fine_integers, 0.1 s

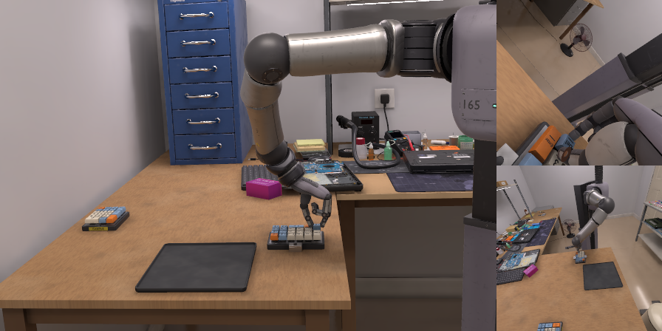R 87 -407 45, 0 0 -100, -66 75 0, 5, tips 13 26 104, 13 50 106, 5 37 58, -8 34 51. Base. Camera 1040 461 464, -64 -74 -21, -75 66 -5
8736,-40716,4502,11051,-29368,-37,533,1309,2566,10447,1304,5006,10576,529,3712,5797,-803,3407,5133,0,0,0

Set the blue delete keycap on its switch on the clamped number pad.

8805,-40716,4580,11180,-29321,-53,476,1307,2509,10451,1302,5012,10582,522,3698,5857,-806,3409,5169,-1,-3,-2
